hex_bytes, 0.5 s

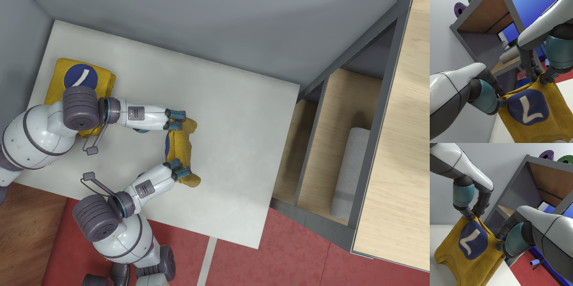R -104 1080 10, 37 91 20, 82 -42 40, 2, tips 24 48 152, 33 70 154, 6 72 154. L -112 1078 134, 43 90 -2, -90 43 -4, 3, tips 21 -49 152, 28 -72 154, 5 -72 155. Base. Camera 2134, 0 100 8, 100 0 0

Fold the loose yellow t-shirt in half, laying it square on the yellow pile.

8097FE7FE800800800FFF800800800800800800800800800800800800800800800FFF800800800800800800800800800800800800
